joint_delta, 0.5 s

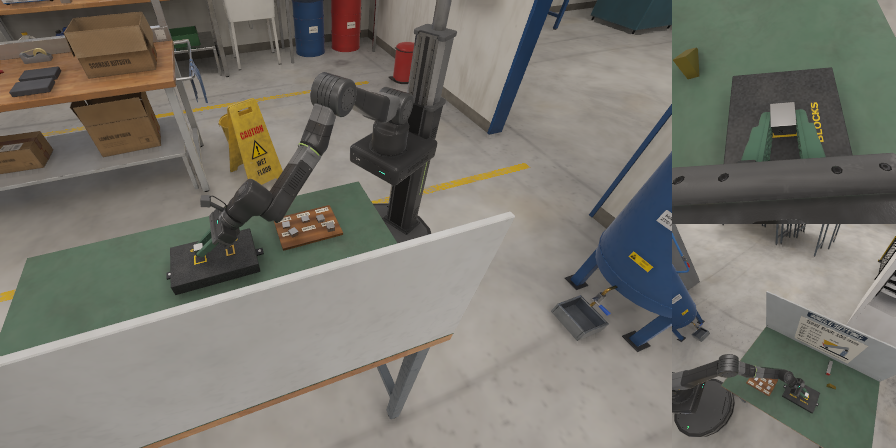R joints -9 70 48 -58 31 -102, 920 1 80, 69 -33 -64, -44 -90 0, 23. Torso joints 463. Base. Camera 1087 706 816, -49 -49 -72, -70 71 -1

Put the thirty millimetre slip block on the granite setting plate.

R503524477509498490477 B500500500
